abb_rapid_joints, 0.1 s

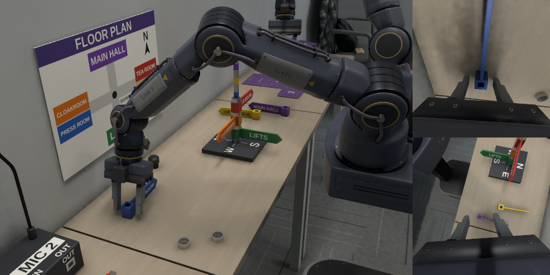R joints 9 23 -20 92 6 73 42, 411 -342 979, -13 36 -92, 94 33 0, 52. L joints 14 61 -4 66 -40 52 104, 581 393 776, -2 26 -97, -100 -7 0, 52. Torso joints 517. Base. Camera 17 1063 1381, 41 -80 -44, -90 -44 -4
T_ROB_R: MoveAbsJ [8.7,22.9,-20.1,92.0,5.7,73.3,42.1], vmax, fine, tool0;
T_ROB_R: g_MoveTo 52.2;
T_ROB_L: MoveAbsJ [14.1,61.1,-4.0,65.8,-40.1,51.5,103.7], vmax, fine, tool0;
T_ROB_L: g_MoveTo 52.3;
Set_torso [516.6];
Set_base [0.0,0.0,0.0];

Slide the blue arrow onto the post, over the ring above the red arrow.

T_ROB_R: MoveAbsJ [8.8,22.9,-20.1,92.1,5.7,73.3,42.0], vmax, fine, tool0;
T_ROB_L: MoveAbsJ [14.3,62.0,-4.1,65.6,-40.4,50.7,104.1], vmax, fine, tool0;
Set_base [0.0,-0.1,0.0];
